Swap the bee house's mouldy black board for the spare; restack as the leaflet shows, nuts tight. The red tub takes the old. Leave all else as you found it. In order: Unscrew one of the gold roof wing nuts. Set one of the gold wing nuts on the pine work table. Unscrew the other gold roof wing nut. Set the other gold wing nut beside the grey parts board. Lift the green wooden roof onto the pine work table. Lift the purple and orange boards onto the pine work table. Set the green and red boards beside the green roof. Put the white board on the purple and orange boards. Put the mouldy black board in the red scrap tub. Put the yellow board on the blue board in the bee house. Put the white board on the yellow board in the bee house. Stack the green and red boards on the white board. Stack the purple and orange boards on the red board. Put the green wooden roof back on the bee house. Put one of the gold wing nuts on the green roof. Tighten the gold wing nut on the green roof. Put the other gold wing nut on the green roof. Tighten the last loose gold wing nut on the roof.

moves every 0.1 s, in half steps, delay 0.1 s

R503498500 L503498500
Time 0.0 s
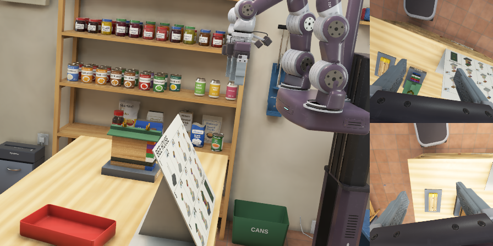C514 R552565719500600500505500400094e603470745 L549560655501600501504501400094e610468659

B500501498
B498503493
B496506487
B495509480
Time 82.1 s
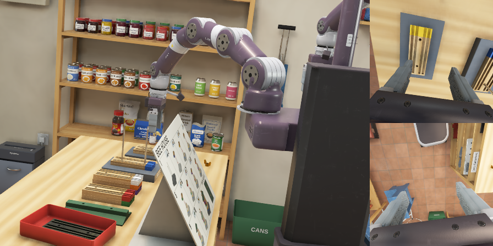C514 R627565687500600500400500501094e651471634 L486628720500600498482498402072e519526678

L516536539
L509516519
L504506504503500500500
hold
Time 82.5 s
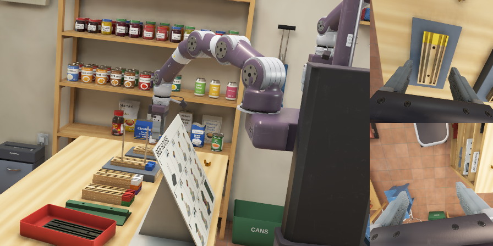C514 R627565687500600500400500501094e651471634 L488633726500600499482499402072e520532680

hold
hold
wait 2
L502496496
hold
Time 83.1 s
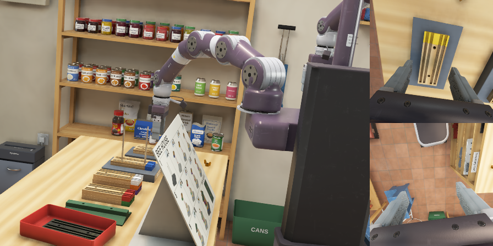C514 R627565687501600500400501501094e651471634 L488633726500600500482500402072e520532680

hold
hold
L500512497
L499530496501498501500
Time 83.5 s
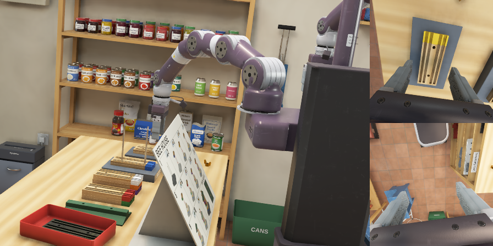C514 R627565687501600500400501501094e651471634 L488633725500600500482500402072e520533680

L499548496
L500556497
L500550497
L501538499
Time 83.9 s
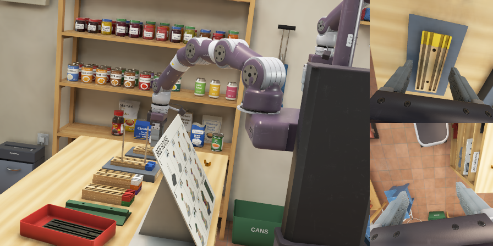C514 R627565687500600500400500501094e651471634 L487643725500600500483500401072e519542681

L501526499
L503520497
L503510497
hold
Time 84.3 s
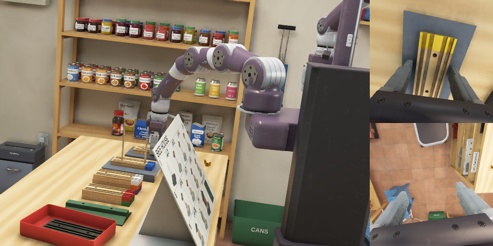C514 R627565687500600500400500501094e651471634 L487649725500600500483500401072e519547681

hold
hold
L501496499500500500474
hold
hold
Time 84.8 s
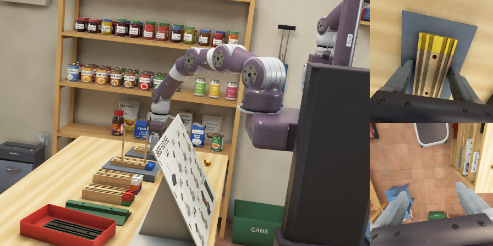C514 R627565687501600500400501501094e651471634 L487649725500600500483500401059e519547681

hold
hold
L501494499
L501476499
L501452499
